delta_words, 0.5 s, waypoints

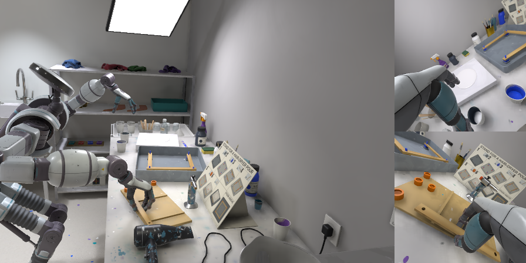R -205 726 1245, 1 100 0, 88 -1 48, 18, tips 22 38 152, 30 77 154, 6 77 154. L -498 514 2199, 0 100 1, -99 0 -12, 119, tips 21 14 152, 30 -130 154, 6 -130 154. Base. Camera 1560, 2 27 96, 100 -8 0

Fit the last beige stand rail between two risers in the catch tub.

R right 2 up 57 away 26 ccw 1 close 16t504535486i499478492m501487495 L right 0 B500500500
